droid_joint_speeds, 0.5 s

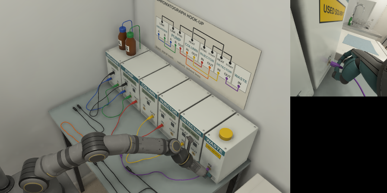R joints 32 54 14 67 112 -33 -56, 639 -311 51, 51 1 -86, 1 -100 0, 1, tips 15 29 90, 17 49 92, 6 38 52. Torso joints 536. Base. Camera 20 -731 1163, 43 59 -68, 80 -61 -1

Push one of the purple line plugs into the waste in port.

[-0.02, 0.08, 0.03, -0.13, 0.03, -0.05, -0.07, 1.00, 0.002, 0.010, -0.008, 0.003, -0.010, -0.008, 0.000, 0.000, 0.000, 0.000, 0.000, 0.000, 0.000]
